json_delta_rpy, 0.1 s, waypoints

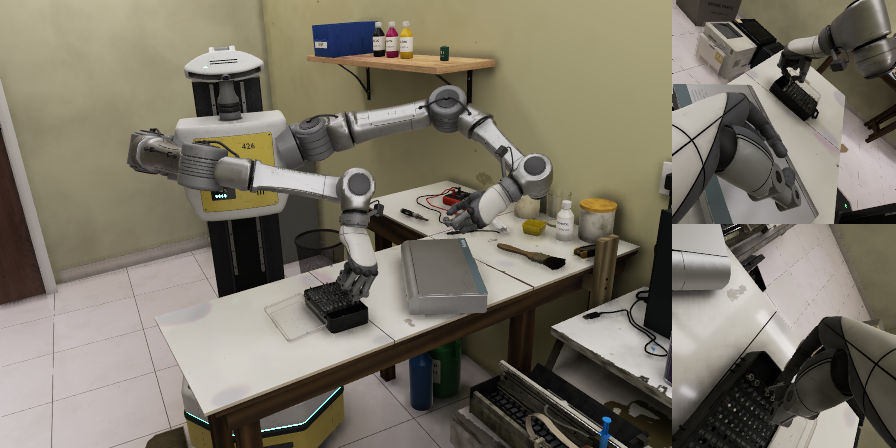R 623 208 68, -16 -42 -89, 92 26 -29, 0, tips 18 42 122, 19 60 123, 7 48 70, -11 45 62. L 460 499 151, -64 -64 -43, -76 59 27, 5, tips 17 -35 122, 18 -67 124, 7 -46 80, -11 -43 71. Base. Camera 1689 16 649, -92 15 -36, 19 98 -6

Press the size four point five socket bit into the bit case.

{"right": {"position": {"x": -0.9, "y": 0.2, "z": 0.2}, "rotation": {"roll": 0.4, "pitch": 0.1, "yaw": 0.1}, "thumb": {"thumb_x": 0.8, "thumb_y": 4.1, "thumb_z": -1.4}, "index": {"index_x": 0.5, "index_y": -3.5, "index_z": -1.7}, "middle": {"middle_x": 0.0, "middle_y": 0.0, "middle_z": -0.1}, "ring": {"ring_x": 0.0, "ring_y": 0.0, "ring_z": -0.1}}, "left": {"position": {"x": -6.9, "y": 6.6, "z": 0.1}, "rotation": {"roll": 8.2, "pitch": -8.6, "yaw": -18.3}, "thumb": {"thumb_x": -0.1, "thumb_y": 0.0, "thumb_z": -0.1}, "index": {"index_x": -0.2, "index_y": 0.7, "index_z": -0.2}, "middle": {"middle_x": -0.1, "middle_y": -0.3, "middle_z": 0.4}, "ring": {"ring_x": 0.0, "ring_y": -0.1, "ring_z": -0.5}}}
